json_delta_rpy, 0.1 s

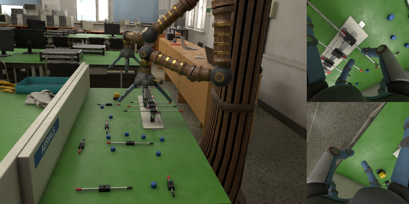R 604 -641 164, 0 0 -100, 0 100 0, 39, tips 0 -30 179, 145 0 157, 0 29 179, -145 0 159. L 408 124 137, 0 -1 -100, -12 99 -1, 38, tips 0 28 179, 146 0 158, 0 -29 179, -144 0 160. Base. Camera 339 1572 624, 1 -95 -31, -100 -3 4

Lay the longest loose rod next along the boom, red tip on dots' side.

{"left": {"position": {"x": 6.2, "y": 28.3, "z": -5.6}, "rotation": {"roll": 0.0, "pitch": 0.0, "yaw": -0.3}}}
